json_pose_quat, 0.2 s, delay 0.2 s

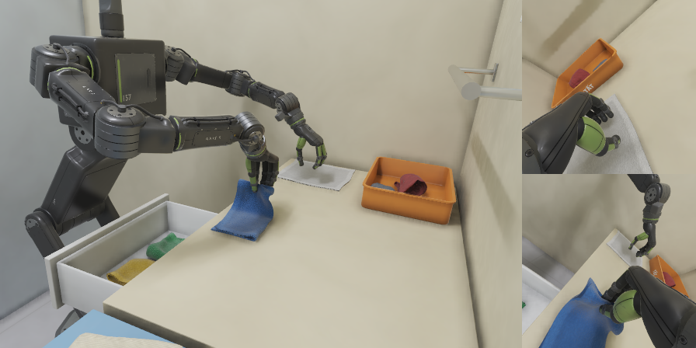R 477 40 901, 1 6 -100, -3 100 6, 3, tips 14 31 126, 21 49 125, 3 50 127, -13 47 122, -28 49 109. L 541 342 891, 0 0 -100, -100 4 0, 35, tips 15 -22 124, 21 -72 125, 4 -72 125, -12 -73 122, -28 -74 109. Base. Camera 859 -877 1293, -35 87 -34, 92 39 5
{"right": {"position": [0.477, 0.040, 0.901], "rotation": [0.006, -0.014, 0.999, 0.030], "gripper": 0.003, "thumb": [0.014, 0.031, 0.126], "index": [0.021, 0.049, 0.125], "middle": [0.003, 0.050, 0.127], "ring": [-0.013, 0.047, 0.122], "little": [-0.028, 0.049, 0.109]}, "left": {"position": [0.541, 0.342, 0.891], "rotation": [0.001, 0.691, -0.722, 0.002], "gripper": 0.035, "thumb": [0.015, -0.022, 0.124], "index": [0.021, -0.072, 0.125], "middle": [0.004, -0.072, 0.125], "ring": [-0.012, -0.073, 0.122], "little": [-0.028, -0.074, 0.109]}, "base": [0.000, 0.000, 0.000]}

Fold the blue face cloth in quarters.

{"right": {"position": [0.478, -0.003, 0.910], "rotation": [0.003, -0.016, 0.993, 0.119], "gripper": 0.000, "thumb": [0.017, 0.055, 0.118], "index": [0.020, 0.041, 0.121], "middle": [0.004, 0.043, 0.123], "little": [-0.027, 0.049, 0.109]}, "left": {"position": [0.541, 0.343, 0.891], "gripper": 0.034, "index": [0.021, -0.071, 0.125]}}
